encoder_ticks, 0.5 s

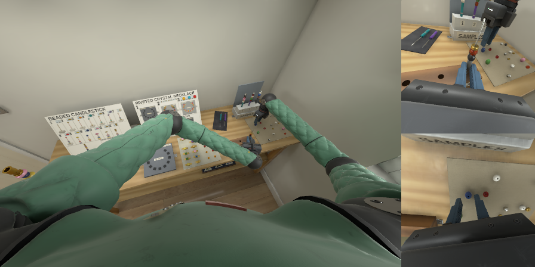R joints 27 44 -34 85 50 -88 -12, 767 -463 53, 0 0 -100, 53 -85 0, 29. L joints 60 -9 -120 85 -10 -88 -65, 604 -355 73, 92 -20 -33, -21 -98 0, 9. Torso joints 900. Base. Camera 135 -10 847, 56 -2 -83, -4 -100 0
2358,2550,1657,3017,2618,1042,1915,29,2730,1944,680,3015,1930,1047,1308,9,900,0,0,2048

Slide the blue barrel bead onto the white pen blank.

2353,2545,1653,3005,2611,1057,1911,29,2729,1945,681,3013,1935,1051,1307,0,900,0,0,2048
